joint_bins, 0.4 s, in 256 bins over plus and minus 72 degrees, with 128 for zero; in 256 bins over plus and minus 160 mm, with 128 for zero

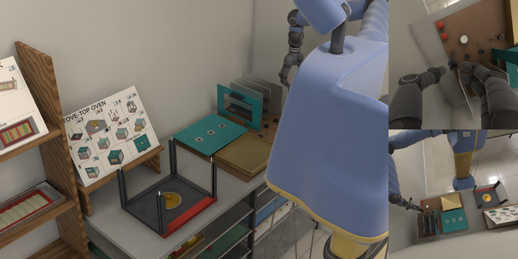R joints 108 73 -128 82 -70 8 33, 669 -778 242, -1 0 -100, 41 91 0, 32, tips 0 -27 176, 15 26 178, -15 27 178. Torso joints 904. Base. Camera -581 1253 1440, 59 -60 -54, -72 -69 -2

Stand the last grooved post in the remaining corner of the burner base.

120 128 133 126 132 127 126 54 128 128 128 128 128 128 128 128 128 126 128 128 128
